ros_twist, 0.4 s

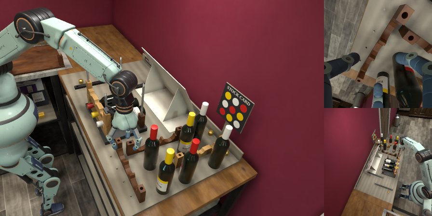R 362 -537 171, -3 -16 -99, 100 -5 -2, 69, tips 0 -43 147, 37 21 146, -37 21 147. Base. Camera 112 -1079 868, 45 61 -65, 85 -51 11

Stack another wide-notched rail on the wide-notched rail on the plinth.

twist: {linear: {x: 0.011, y: -0.114, z: -0.145}, angular: {x: -0.15, y: -0.03, z: -0.01}}
gripper: {position: 0.070}
thumb: {thumb_x: 0.000, thumb_y: 0.000, thumb_z: 0.000}
index: {index_x: 0.000, index_y: 0.000, index_z: 0.000}
middle: {middle_x: 0.000, middle_y: 0.000, middle_z: 0.000}
cmd_vel: {linear: {x: 0.000, y: 0.000}, angular: {z: 0.000}}
